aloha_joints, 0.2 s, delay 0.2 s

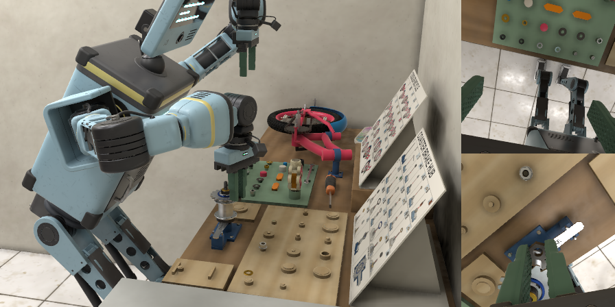R joints 136 56 -96 121 -79 91 -89, 434 -247 133, 1 0 -100, -44 -90 -1, 16. L joints 158 47 -80 113 -49 112 -104, 354 213 354, 0 0 -100, 0 -100 0, 110. Torso joints 363. Base. Camera 715 -1389 627, -24 92 -32, 97 25 -1
[2.749, 0.826, -1.392, 1.968, -0.862, 1.957, -1.810, 1.00, 2.371, 0.984, -1.678, 2.115, -1.383, 1.590, -1.556, 0.15, 0.363, 0.000, 0.000, 0.000]

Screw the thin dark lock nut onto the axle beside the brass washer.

[2.749, 0.826, -1.392, 1.969, -0.862, 1.956, -1.810, 1.00, 2.425, 0.926, -1.630, 2.169, -1.293, 1.626, -1.915, 0.00, 0.363, 0.000, 0.000, 0.000]
